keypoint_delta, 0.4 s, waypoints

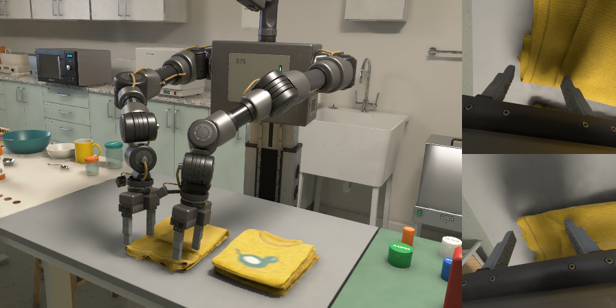R -226 514 1024, -1 99 -14, 47 13 87, 80. L -93 514 953, -11 99 -9, 47 13 88, 75. Base. Camera 1318, 1 27 96, 100 -3 0

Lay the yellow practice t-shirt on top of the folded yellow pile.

R524466551500490490490503468 L529466549483503475488487490 B500500500
